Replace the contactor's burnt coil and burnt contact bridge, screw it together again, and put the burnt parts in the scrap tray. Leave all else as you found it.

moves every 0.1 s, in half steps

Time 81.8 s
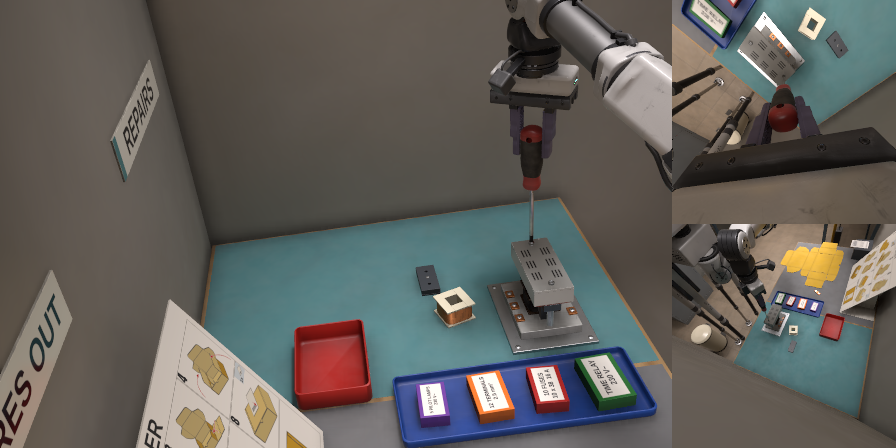C532 R557629486500600500408500538031e584589402

R500504500502372499500e497506499
R500504500502372499500e504498499
R501504502502372499500e506496498
R501504502500372500500e500502500
R499504503500370500500e495510497
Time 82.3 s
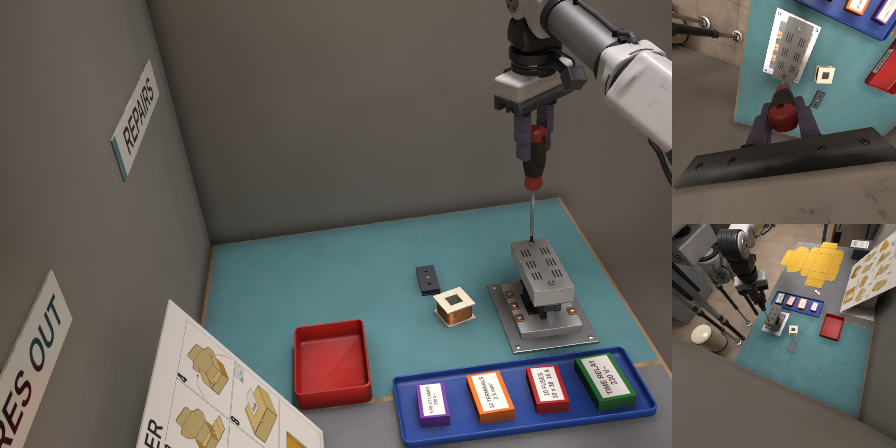C532 R558629486500600500425500434031e584589402

R498504501502370499500e501502497
R498504501501372502500e506496498
R501504502501372502500e504498499
R499504503501370502500e497504499
R498504501500370500500e495508497
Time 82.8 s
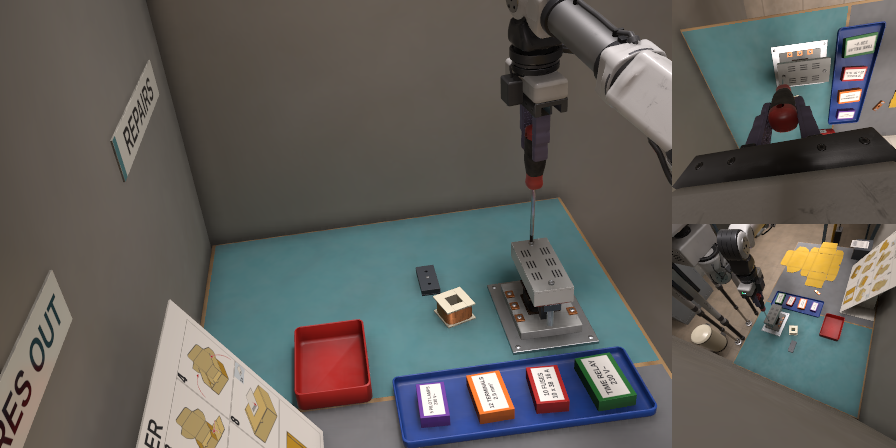C532 R558629486501600500528500404031e584589402

R498504501500372500500e500500500
R498504501498380501500e498502501
R498504501499422503500e496506501
R498504501499466503500
hold
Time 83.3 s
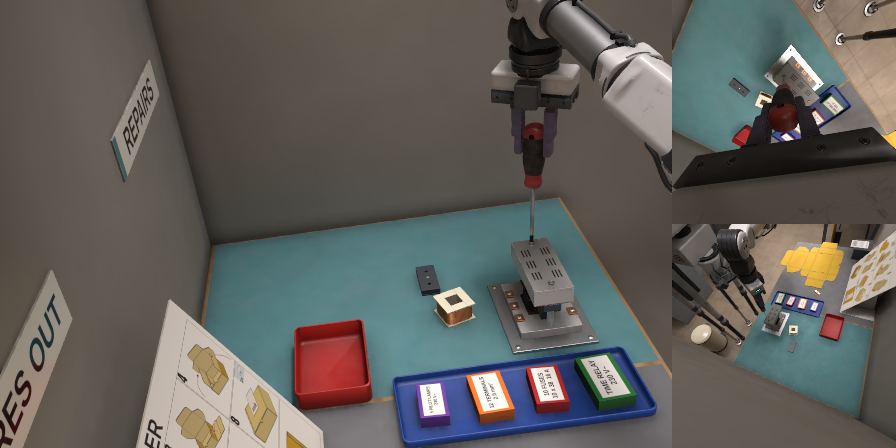C532 R558629486501600500588500452031e584590402

hold
R497498499
R497492499501508502500
R499492498501550502500
R500494500499596503500
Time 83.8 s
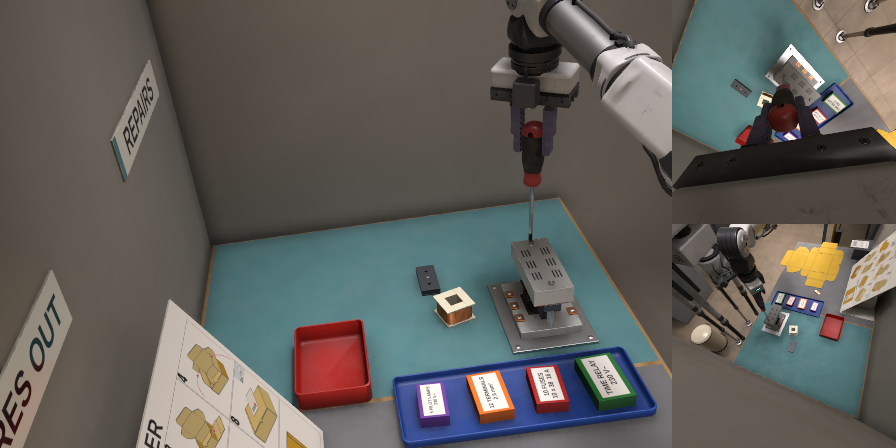C532 R558628486500600501581500442031e582592402

R500500500498620501500e463548508
R500500500498626501500e477530505
R499500498500626500500e492512501
R499500498500626500500e502498499
R497500499500626500500e502498499
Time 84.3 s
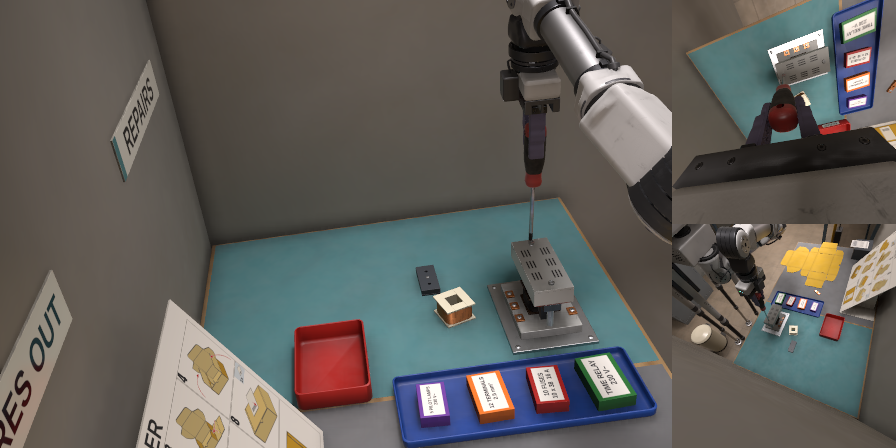C532 R558628486500600500486500401031e577599403

R500498500501628502500e500500500
R500500500501628502500e500500500
R498500501501626502500e502498499
R498500501500626500500e502498499
R498500501500628500500e503494501
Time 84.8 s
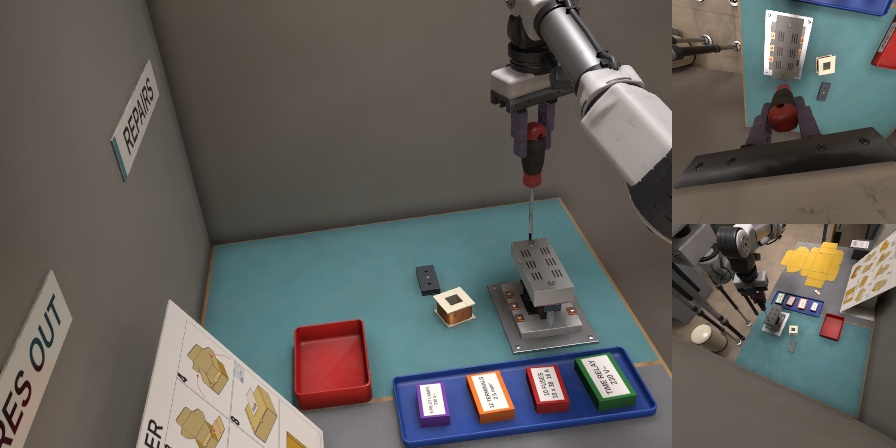C532 R557628486500600500405500470031e577599403

R501500502501628502500e497502503
R501498502501626502500e496504501
R500500500501626502500e500500500
R500500500499628503500e503494501
R501500502501628502500e501498502
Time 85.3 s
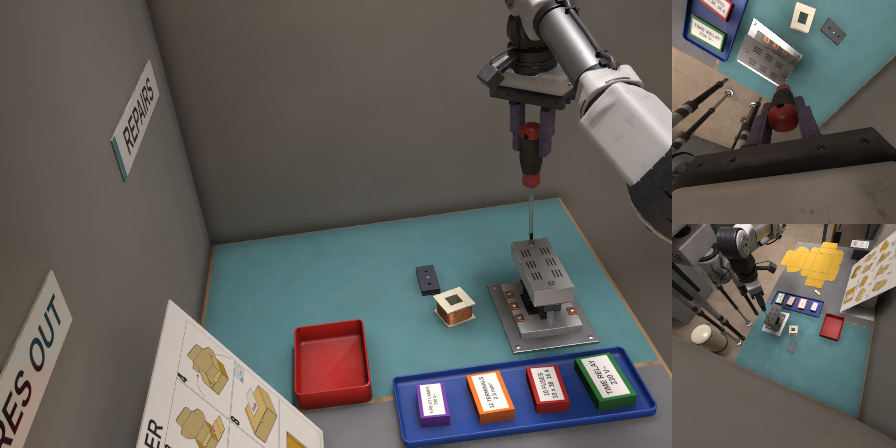C532 R557628486500600500432500573031e577599403

R501498502500626500500e501498502
R500500500500626500500e500500500
R502500499501628502500e502498499
R503500501501628502500e502496499
R500500500500618500500e494508502
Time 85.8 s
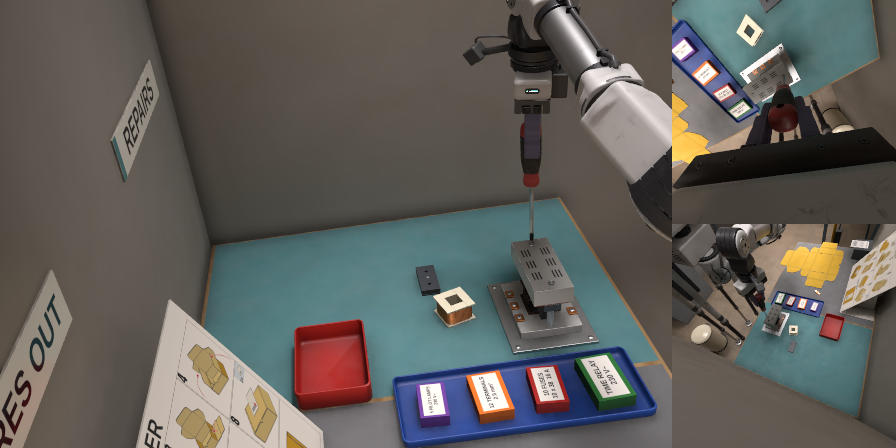C532 R558628486500600500537500593031e577598403

R500506500500576500500
R500512500500524500500
R500510500500456500500e515478495
R500508500499404498500
R498506501499378498500
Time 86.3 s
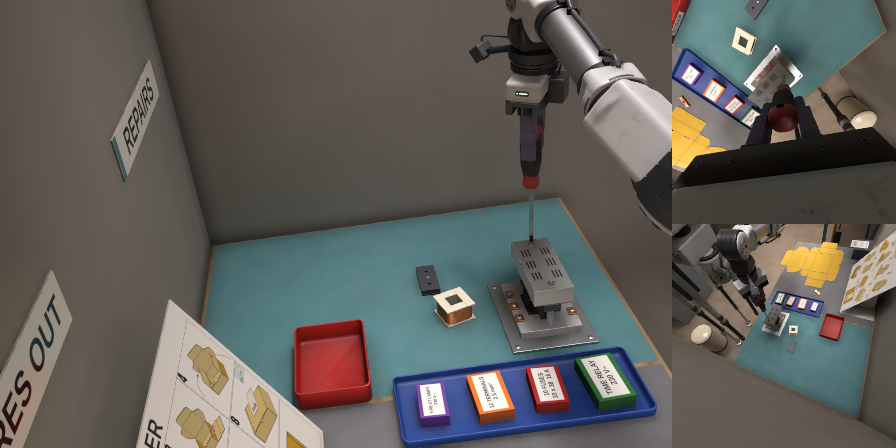C532 R558629486500600501548499588031e579596402

R500504500499372498500
R500504500499372498500e523468499
R500504500499372498500e508490499
R500504500499372498500e498504501
R500504500501370497500e497508499
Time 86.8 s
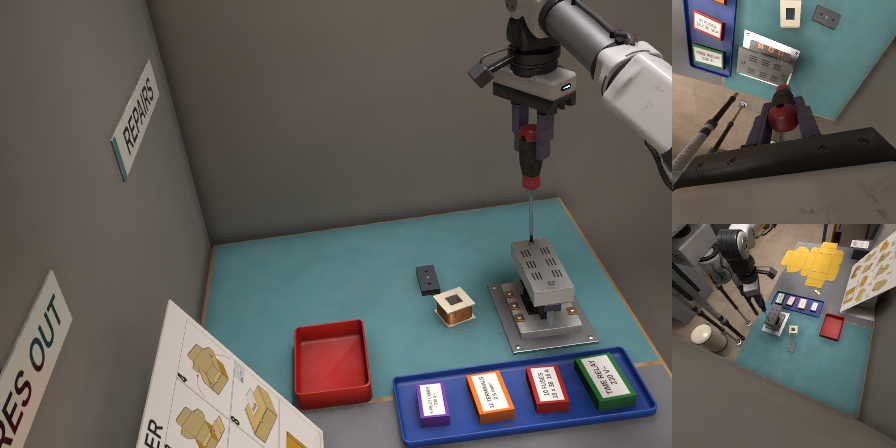C532 R557629486500600500434500575031e584590402

R500504500502370499500e503498497
R500504500502370499500e505496496
R500504500502372499500e501502497
R500504500502372499500e496510499
R500504500502372499500e499504498
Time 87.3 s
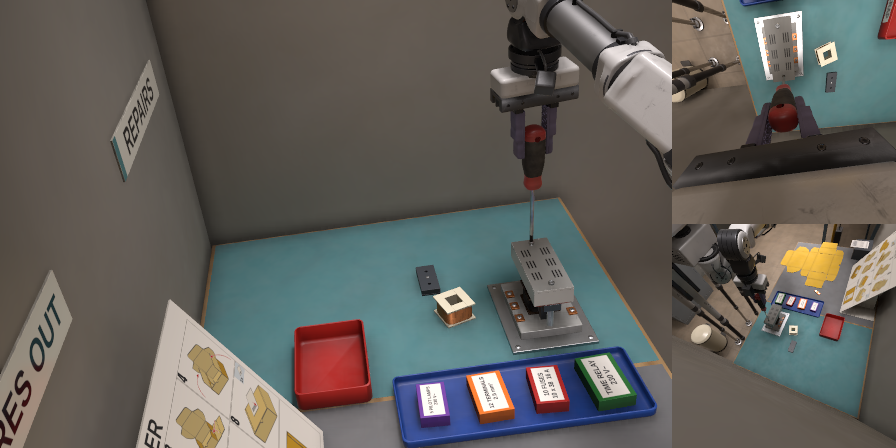C532 R558629486500600500401500484031e584590402

R501504502500370500500e503498497
R501504502500370500500e502500499
R501504502500372500500e501502497
R498504501502372499500e501502497
R498504501500370500500e501502496
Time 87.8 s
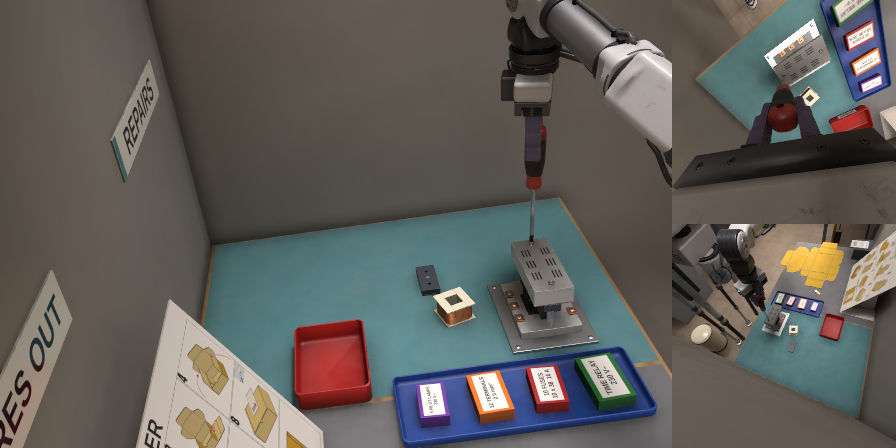C532 R558629486501600500483500401031e584589402

R499504503500370500500e499504496
R499504503501372502500e499502498
R499504503501372502500e499502498
R498504501501380502500e506492500
R498504501500420500500
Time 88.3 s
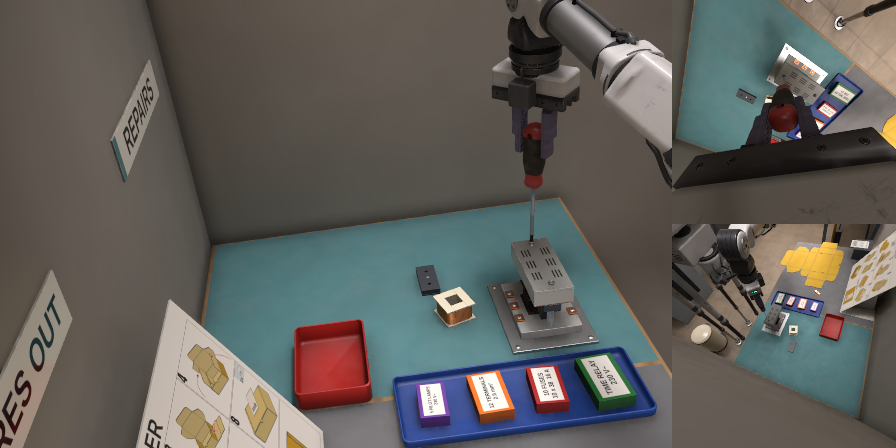C532 R558629486501600500580499440031e584589402

hold
R498504501499492503500
hold
hold
R497498499e494510500
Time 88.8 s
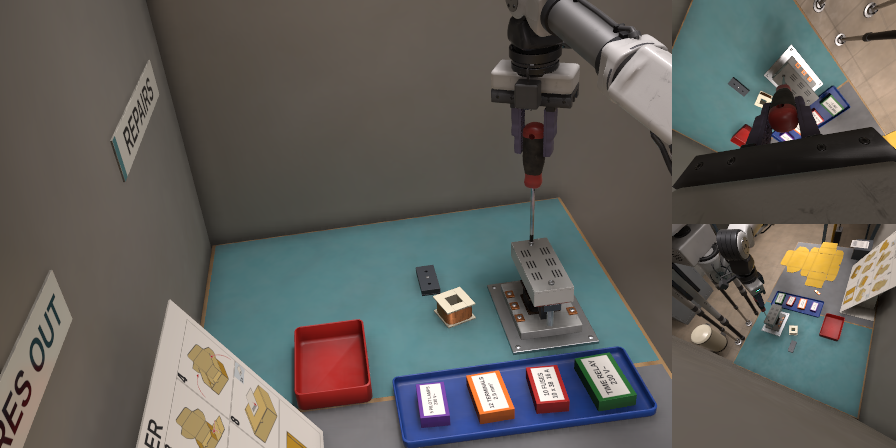C532 R558629486501600500588499453031e585587402

R497492499501508502500e487520500
R499492498501550502500
R499494498501596502500
R499500498498620501500e458556507
R500502500498624501500e477530507
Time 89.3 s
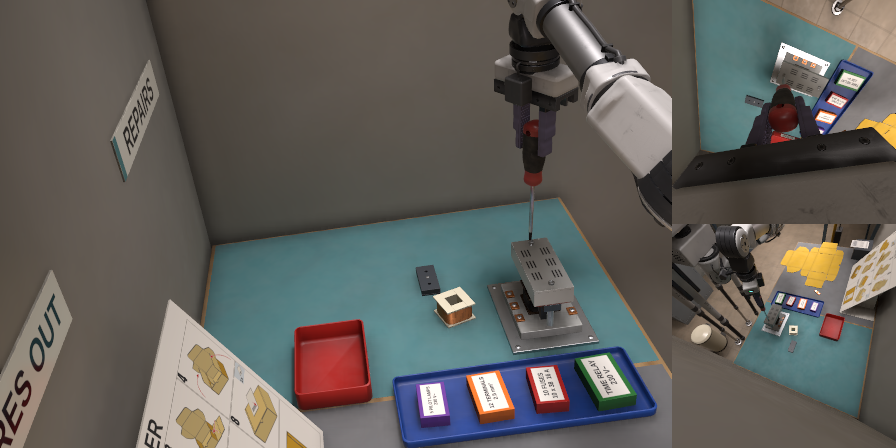C532 R558628486500600500550500413031e578598403

R500500500498626501500e494506502
R500498500500628500500e502498499
R500498500500628500500e500500500
R500500500500626500500e501500497
R498500501501626502500e504494499
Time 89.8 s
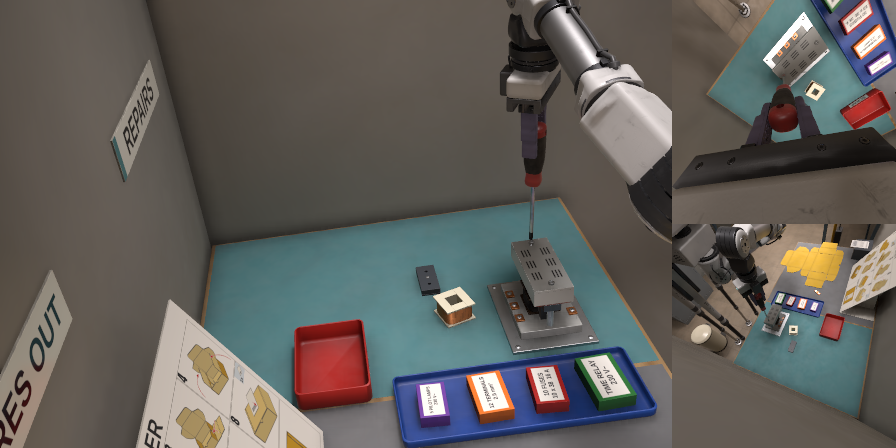C532 R558628486500600500444500417031e577599403

R498500501501626502500e499502498
R498500501501628502500e498504501
R498500501500628500500e500500500
R500500500498626501500e504492499
R500498500501626502500e502496499
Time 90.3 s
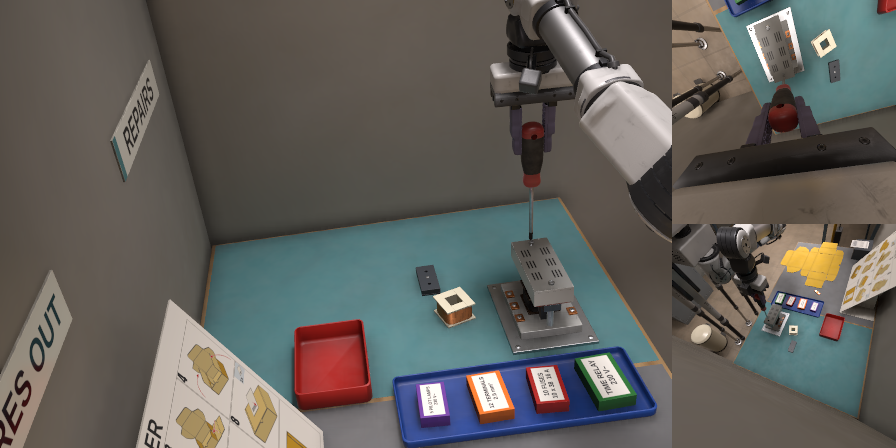C532 R557628486500600500401500515031e577598403

R500500500501628502500e502498499
R500500500500628500500e496506501
R501500502498626501500e496504501
R501498502501626502500e501496502
R501500502501626502500e502498499
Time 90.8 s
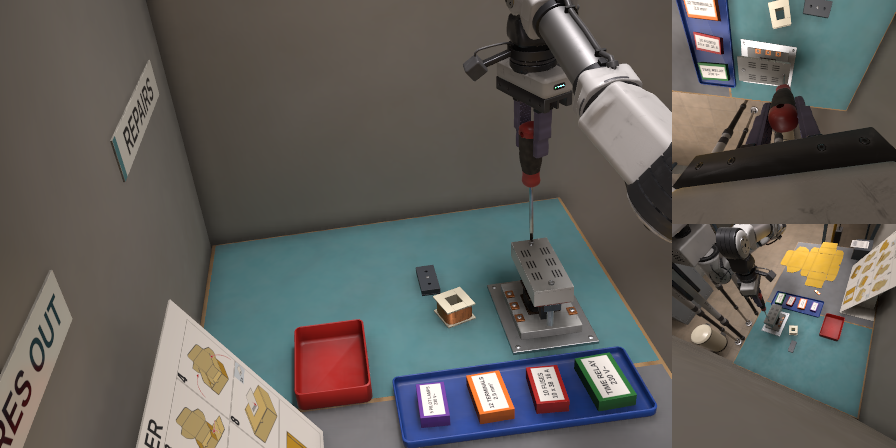C532 R557628486500600500470500595031e577599403

R502500499500628500500e500500500
R500500500500628500500e496506501
R501500502500618500500e502496499
R501506502500576500500e504494499
R502512499500524500500
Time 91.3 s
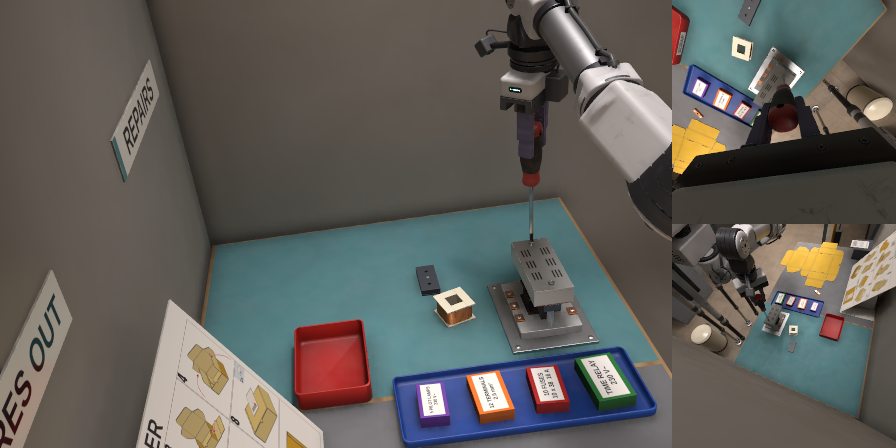C532 R558628487500600500564500577031e577598403

R499510498500456500500e520476491
R499508498500404500500e527464493
R498506501499378498500e534452495
R498504501499372498500e523466499
R500504500499372498500e508488499
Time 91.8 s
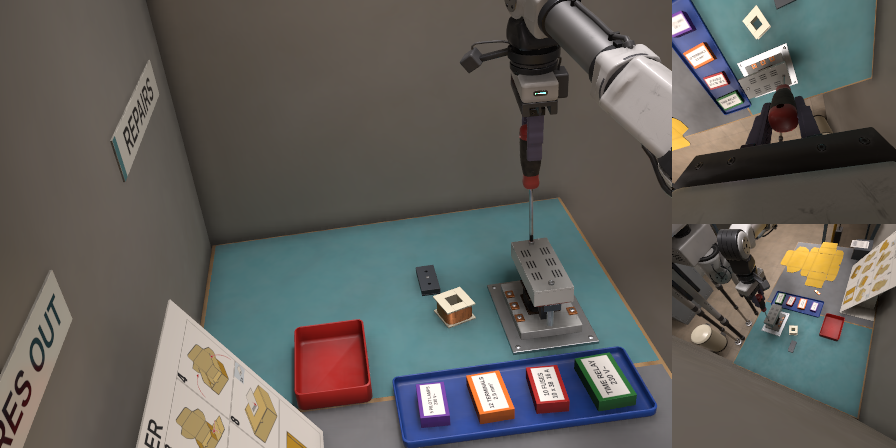C532 R557629486500600500494500600031e583590402

R500504500500372500500e504496499
R499504498500372500500e504496499
R499504498501370497500e502500499
R500504500501370497500e497506499
R500504500500372500500e500502500
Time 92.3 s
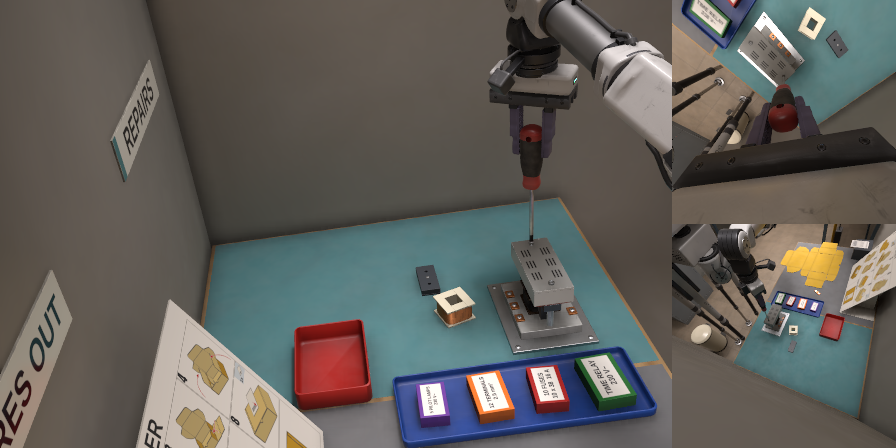C532 R557629486500600500408500538031e584589402

R500504500500372500500e500502500
R500504500502370499500e501502497
R500504500502370499500e503498497
R501504502500372500500e502498499
R501504502500372500500e498504501
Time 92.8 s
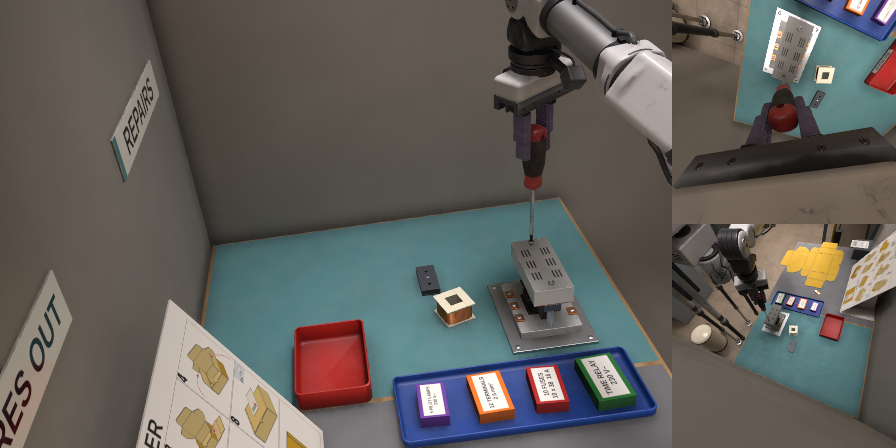C532 R558629486500600500419500442031e584589402

R501504502500372500500e496508499
R500504500502372499500e497508497
R500504500500372500500e504498499
R501504502500370500500e504496499
R499504503500370500500e500500500
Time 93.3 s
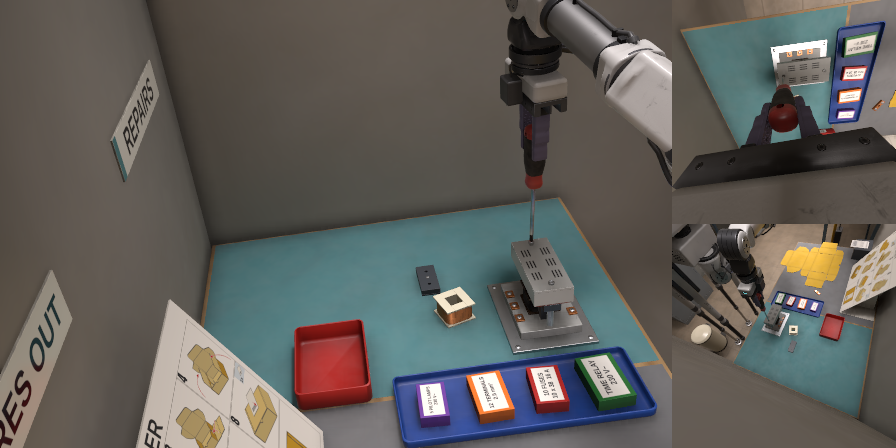C532 R558629486501600500528500404031e584589402

R499504503500372500500e499502498
R498504501500380500500e496506499
R500504500500420500500
hold
hold
